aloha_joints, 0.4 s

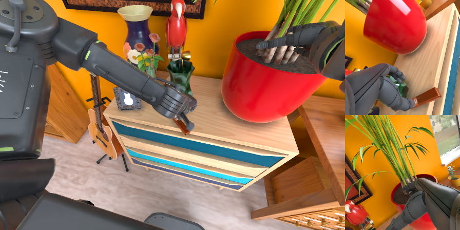R joints -48 124 79 139 48 -75 160, 485 -119 1250, 66 64 -38, 71 -70 6, 81, tips 13 -10 103, 18 89 104, 3 90 105, -11 90 102, -24 88 86. L joints 117 28 -128 125 43 -55 85, 490 58 958, 20 15 -97, -87 49 -10, 48, tips 12 -9 105, 20 -70 106, 5 -69 106, -8 -34 55, -18 -33 50. Torso joints 705. Camera 128 18 1372, 63 16 -76, 24 -97 0
[2.048, 0.486, -2.240, 2.177, 0.755, -0.965, 1.489, 0.59, 0.012, -0.009, 0.105, 0.020, -0.070, 0.106, 0.005, -0.069, 0.106, -0.008, -0.034, 0.055, -0.018, -0.033, 0.050, -0.842, 2.157, 1.372, 2.425, 0.846, -1.303, 2.794, 1.00, 0.013, -0.010, 0.103, 0.018, 0.089, 0.104, 0.003, 0.090, 0.105, -0.011, 0.090, 0.102, -0.024, 0.088, 0.086, 0.705]

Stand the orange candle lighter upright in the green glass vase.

[1.862, 0.441, -2.236, 2.144, 0.582, -0.999, 1.285, 0.59, 0.012, -0.009, 0.105, 0.020, -0.070, 0.106, 0.005, -0.069, 0.105, -0.008, -0.034, 0.055, -0.018, -0.033, 0.050, -0.843, 2.156, 1.372, 2.427, 0.844, -1.303, 2.795, 1.00, 0.013, -0.010, 0.103, 0.018, 0.089, 0.104, 0.003, 0.090, 0.105, -0.011, 0.090, 0.102, -0.024, 0.088, 0.086, 0.706]
